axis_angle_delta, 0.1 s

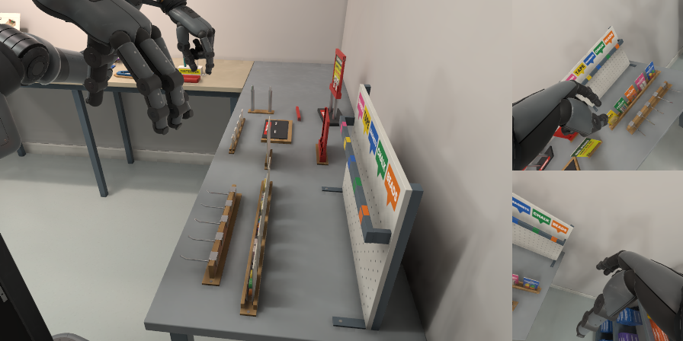R 535 22 489, 0 0 -100, 100 0 0, 96, tips 17 -13 122, 29 106 123, 6 107 125, -18 107 121. L 335 478 394, 0 0 -100, -100 0 0, 0, tips 27 -45 121, 27 -85 124, 6 -31 87, -12 -33 68. Base. Camera 809 -277 638, -32 78 -53, 92 39 1

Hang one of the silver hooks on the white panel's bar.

right position: 0.5 0.1 -0.2; rotation: -0.18 0.98 0.03 0.3; thumb: 0.0 0.0 0.0
left position: 0.4 0.1 -0.2; rotation: -0.15 0.99 0.04 0.2; thumb: 0.0 0.0 0.0; index: 0.0 0.0 0.0; middle: 0.0 0.0 -0.4; ring: 0.0 -0.1 0.1
